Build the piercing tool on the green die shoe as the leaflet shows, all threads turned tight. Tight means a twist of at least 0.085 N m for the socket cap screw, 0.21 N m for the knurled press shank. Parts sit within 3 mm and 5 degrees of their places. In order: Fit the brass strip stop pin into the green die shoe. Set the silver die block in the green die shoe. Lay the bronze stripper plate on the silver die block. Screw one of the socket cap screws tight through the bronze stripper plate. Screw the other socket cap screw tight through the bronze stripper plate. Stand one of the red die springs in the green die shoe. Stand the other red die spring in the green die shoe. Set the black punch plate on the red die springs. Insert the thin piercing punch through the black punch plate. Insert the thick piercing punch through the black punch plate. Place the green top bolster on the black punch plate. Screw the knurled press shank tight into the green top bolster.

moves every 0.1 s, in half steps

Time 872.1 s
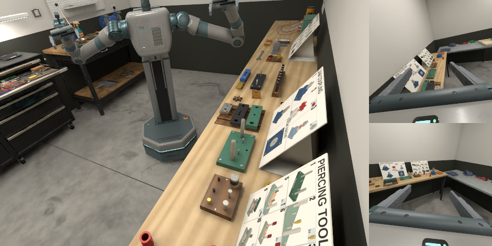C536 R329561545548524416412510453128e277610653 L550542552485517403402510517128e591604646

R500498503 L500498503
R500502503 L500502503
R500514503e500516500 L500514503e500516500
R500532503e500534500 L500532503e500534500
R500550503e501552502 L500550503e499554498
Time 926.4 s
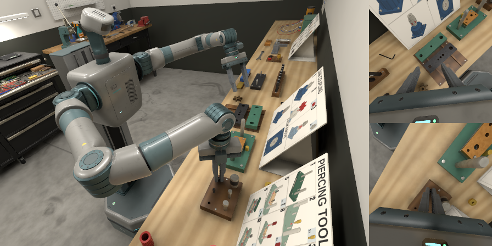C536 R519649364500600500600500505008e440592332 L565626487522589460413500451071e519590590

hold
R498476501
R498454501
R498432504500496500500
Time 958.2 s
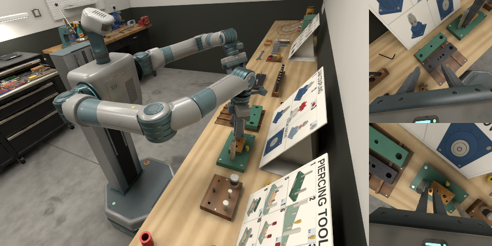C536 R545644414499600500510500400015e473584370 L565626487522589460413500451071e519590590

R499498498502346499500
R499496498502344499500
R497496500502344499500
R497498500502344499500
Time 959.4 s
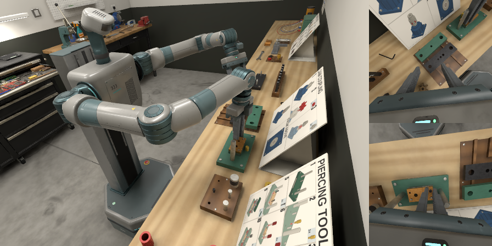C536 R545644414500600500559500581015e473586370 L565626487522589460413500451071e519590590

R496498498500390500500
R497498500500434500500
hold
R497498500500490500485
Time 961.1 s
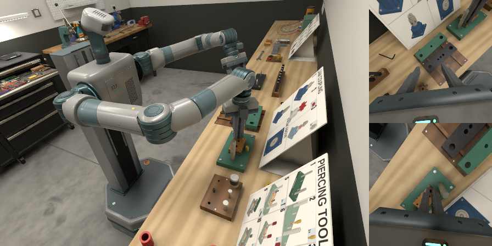C536 R545644414499600500600501503007e473585370 L565626487522589460413500451071e519590590

R497498500500652500500
R497498500500652500500
R497498500497654500500
R496498498497654500500
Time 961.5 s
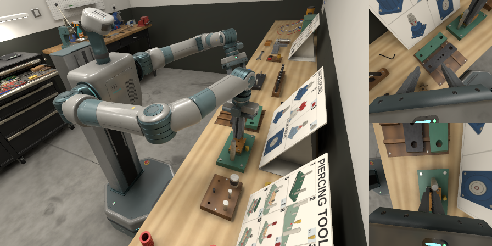C536 R545644414499600500572501431007e473585370 L565626487522589460413500451071e519590590

R496498498497652500500
R496498498499652498500
R496498498499652498500
R496498498500652500500
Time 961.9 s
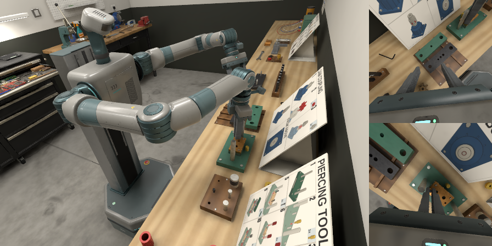C536 R545644414500600500502500400007e473584370 L565626487522589460413500451071e519590590

R496498498500652500500
R496498498498652501500
R496498498498654501500
R496498498498654501500
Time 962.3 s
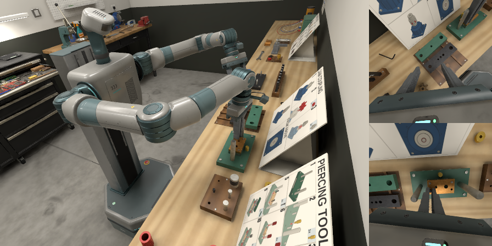C536 R545644414499600500430500429007e473584370 L565626487522589460413500451071e519590590

R496498498498646501500
R496498498498608501500
R496498498498566501500
hold
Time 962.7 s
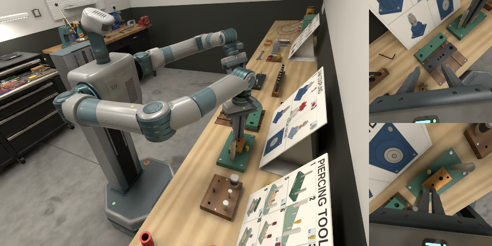C536 R545644414499600500403499475008e473583370 L565626487522589460413500451071e519590590

hold
hold
hold
R496498498500502500510
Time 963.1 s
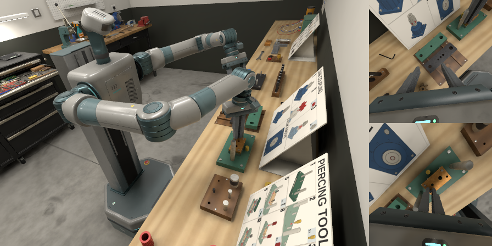C536 R545644414499600500402499478008e473583370 L565626487522589460413500451071e519590590

R496498498500502500507
hold
hold
hold
hold
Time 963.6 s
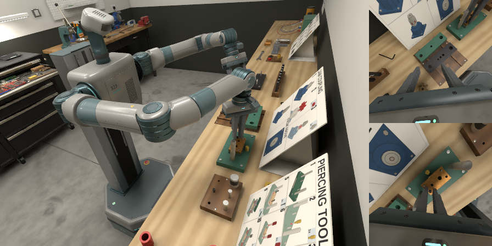C536 R545644414499600500402499479015e472583370 L565626487522589460413500451071e519590590

hold
hold
R497498500500458500500
R497498500500416500500
R497498500500382500500
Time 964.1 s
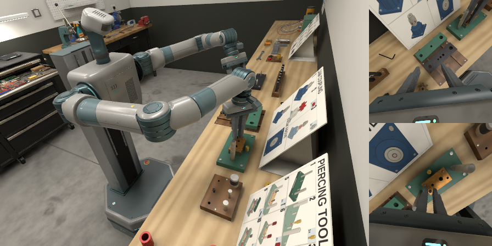C536 R545644414499600500406499465015e473583370 L565626487522589460413500451071e519590590

R497498500502366499500
R497498500502360499500
R497498500502358499500
R497498500502358499500
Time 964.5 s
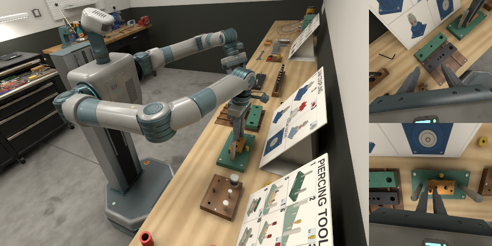C536 R545644414499600500451500413015e473584370 L565626487522589460413500451071e519590590

R497492500500364500500
R497466500500398500500
R496434498500438500500
R488404491500466500500
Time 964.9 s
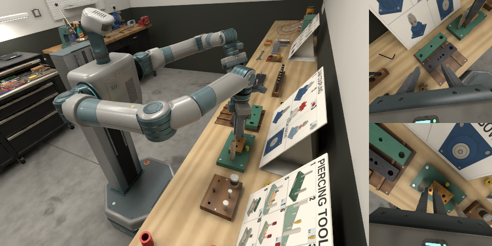C536 R545641414499600500509500400015e473583370 L565626487522589460413500451071e519590590

R478394481500476500500
R463410465500470500500
R449438453500460500504
R439462443500452500500
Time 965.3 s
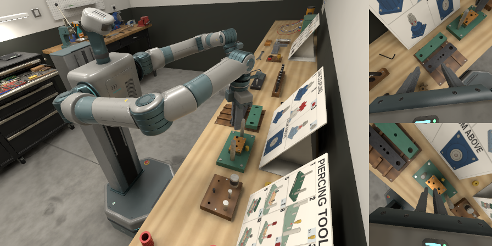C536 R541627410500600499524500403019e470575367 L565626487522589460413500451071e519590590

R434476439500450500500e447478430
R433482438501448502500e445478431
R435486437501448502500
R436490435501448502500
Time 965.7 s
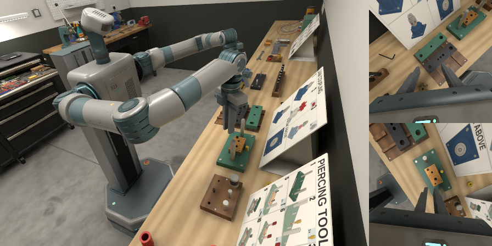C536 R532624401500600499549500413019e461572356 L565626487522589460413500451071e519590590

R439494433501448502500
R444498429500448500500
R449502429500446500500
R453504425500446500500
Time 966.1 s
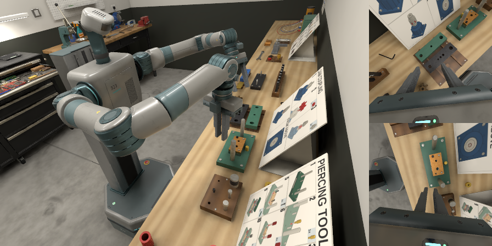C536 R524624391500600500571500429019e453573346 L565626487522589460413500451071e519590590

R458508424500446500500
R464512422500448500500
R467518420500448500500
R473520418500448500500
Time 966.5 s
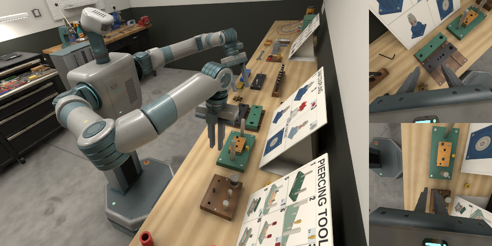C536 R518625379500600500587500452019e445576338 L565626487522589460413500451071e519590590

R476524415500446500504
R479526413500446500500
R479528413500446500500
R481530412500448500500
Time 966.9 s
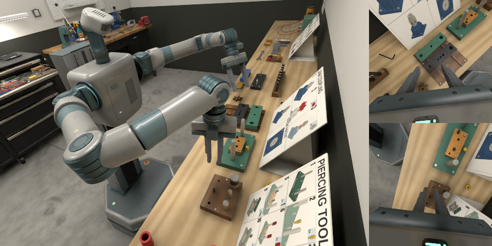C536 R515629367500600500597500478023e439580333 L565626487522589460413500451071e519590590

R483534415500450500500
R485548431500458500500
R489560448498468501500
R491552469
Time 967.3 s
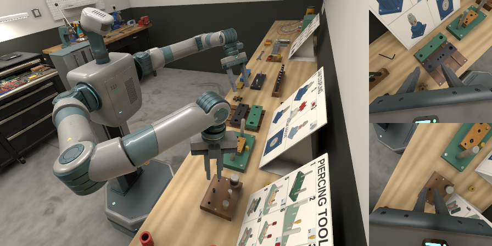C536 R513636355500600500600500501023e433584329 L565626487522589460413500451071e519590590

hold
R496512495500496500500
hold
R497500500
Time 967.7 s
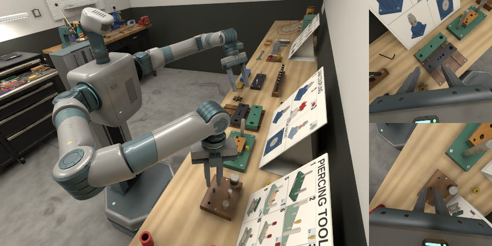C536 R513640353500600500600500505023e433586328 L565626487522589460413500451071e519590590

hold
R499502498
R499518498
R500536497499500498497
R500548497
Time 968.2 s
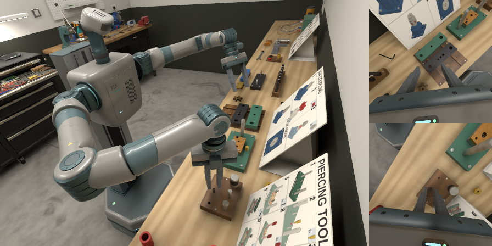C536 R513643353500600500600500505020e432588328 L565626487522589460413500451071e519590590

R499546498
R499532498
R497518500
hold
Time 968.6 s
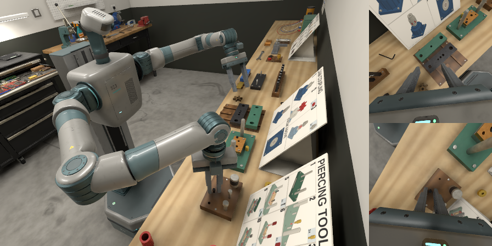C536 R513649353500600500600500505020e432591328 L565626487522589460413500451071e519590590

R497500500502500499480
hold
hold
R497498500500500500500
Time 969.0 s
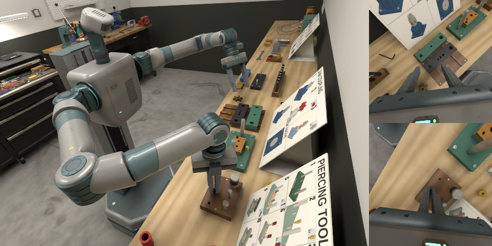C536 R513649353500600500600500505008e432591327 L565626487522589460413500451071e519590590

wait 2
R498476501
R498454501e506472505
R498432504500498500500
R499424508500494500500
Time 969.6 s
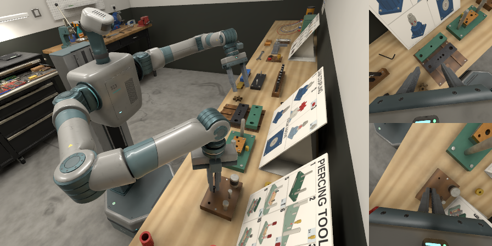C536 R513644353500600500600500506008e432588328 L565626487522589460413500451071e519590590

R498432524500482500500
R500444540500468500500
R501458554500456500500
R503466563500450500500
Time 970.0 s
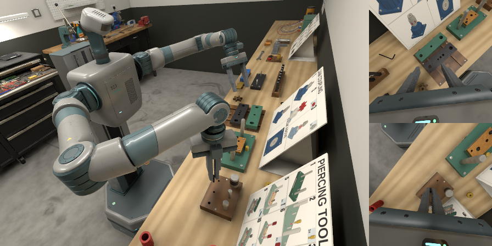C536 R514635358501600500598499518008e434583329 L565626487522589460413500451071e519590590

R501470564500448500500
R502472566500448500500
R504472565501448502500
R507472562501448502500
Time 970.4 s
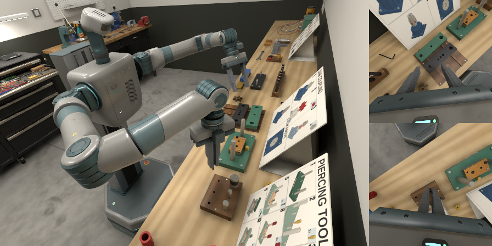C536 R514631367500600500590500544008e438581332 L565626487522589460413500451071e519590590

R510472563501446502500e535474529
R515474559500446500500e530462530
R518474557502446499500e531462531
R522472556502448499500
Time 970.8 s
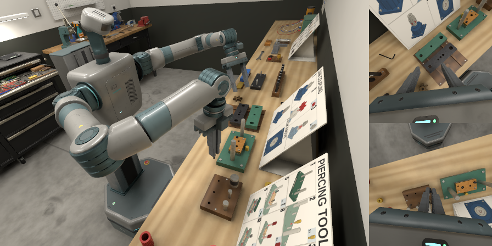C536 R516627377500600500574500567008e443576337 L565626487522589460413500451071e519590590

R527472552502448499500
R530472550500448500500
R535474549500448500500
R538474547499448498500
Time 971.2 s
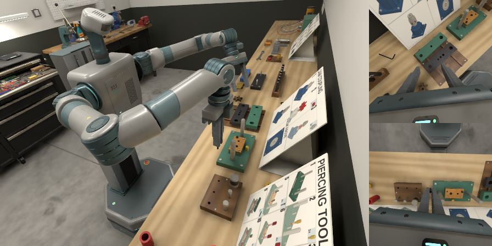C536 R521623384500600501553500585008e449573342 L565626487522589460413500451071e519590590

R542474546500446497500e546476551
R545472543500446497500e543464553
R549474541499446498500e543466557
R549478541499448498500e543476557
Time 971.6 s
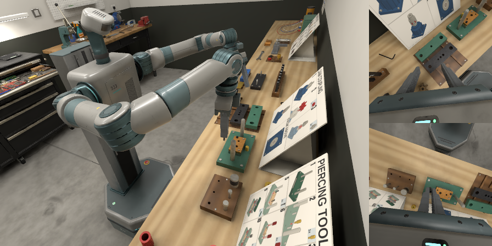C536 R528619391500600500527500596008e455569350 L565626487522589460413500451071e519590590

R549494541500448500500
R546514538500450500500
R535552529502462499500
R520586517500476497500
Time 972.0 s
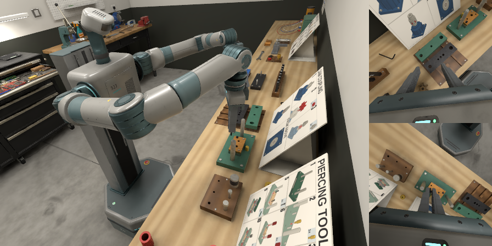C536 R536620397499600500502500600008e462569357 L565626487522589460413500451071e519590590

R508602507
R501598502
R497568500500498500500
hold
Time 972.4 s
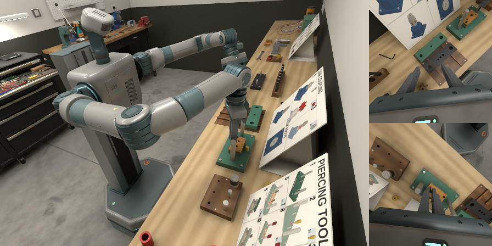C536 R537635398500600500497500600008e463577356 L565626487522589460413500451071e519590590

hold
R498502501
hold
hold
R498502497
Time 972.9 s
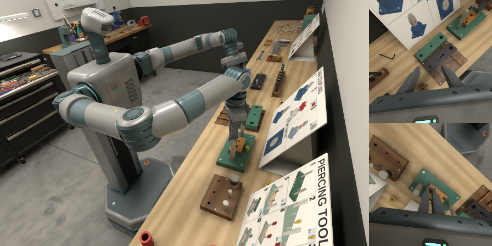C536 R537637398500600500496500600008e463579356 L565626487522589460413500451071e519590590

R499504496
R499504496503502500500
hold
hold
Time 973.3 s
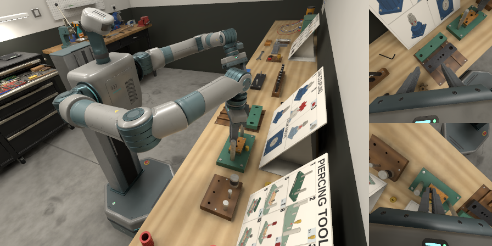C536 R537638398500600501497499600008e463579356 L565626487522589460413500451071e519590590

R497498500500500500500
R497498500
hold
hold
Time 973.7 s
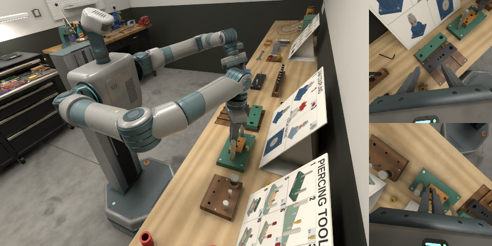C536 R537638398500600501497499600008e463579356 L565626487522589460413500451071e519590590

hold
R497500500499498498500
R497506500
R497514500
R497514500
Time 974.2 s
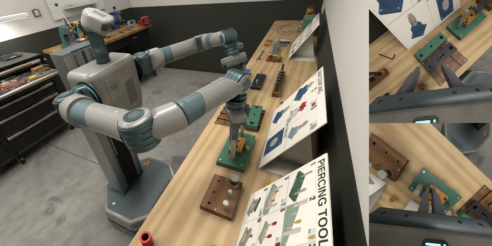C536 R537639398500600500496500600008e463580356 L565626487522589460413500451071e519590590

hold
hold
hold
hold
R496512498
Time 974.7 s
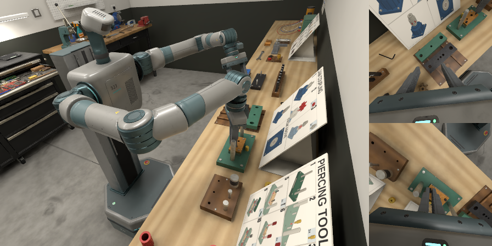C536 R537640398500600500496500600008e463580356 L565626487522589460413500451071e519590590

R496524498
R496530498
R497524500500508500500
R497514500500546500500
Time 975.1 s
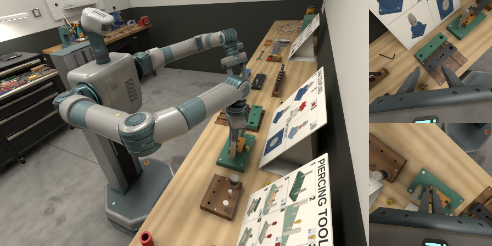C536 R537644398500600500498500600008e463582355 L565626487522589460413500451071e519590590

R498506501500592500500
R497502500500630500500
R497500500500650500500
R497502500500656500500e500488503
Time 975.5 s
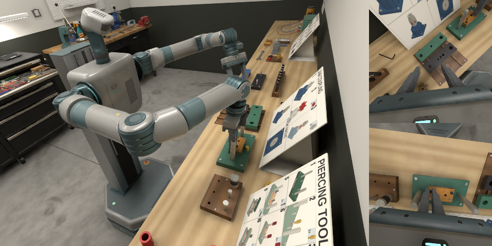C536 R537644398500600500557500582008e463582356 L565626487522589460413500451071e519590590

R497502500500658500500
R497500500500660500500
R497500500500660500500
R498500501500662500500
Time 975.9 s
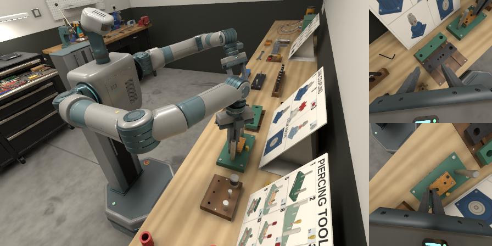C536 R537644398500600500599500513008e463580356 L565626487522589460413500451071e519590590

R498500501500662500500
R498500501500662500500
R498500501500660500500
R500500500500660500500
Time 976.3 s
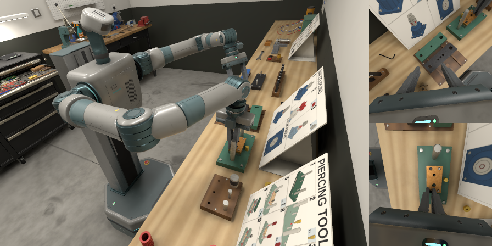C536 R537644398500600500576500435008e463579356 L565626487522589460413500451071e519590590

R500500500500660500500
R500500500500660500500
R500500500500662500500e498484504
R500500500500662500500
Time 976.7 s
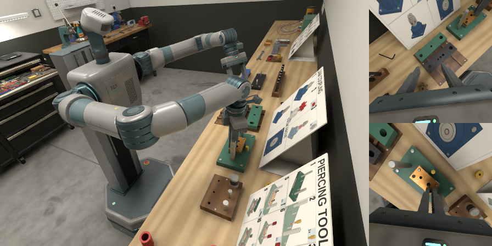C536 R537644398499600500503500400008e463577356 L565626487522589460413500451071e519590590

R500500500500662500500
R500500500499660498500
R500500500499660498500
R499500498499660498500
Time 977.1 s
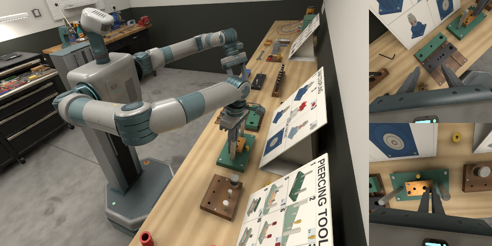C536 R537645398500600501428500431008e462574356 L565626487522589460413500451071e519590590

R499500498500662500500
R499500498500662500500
R499500498498662501500
R499500498498660501500
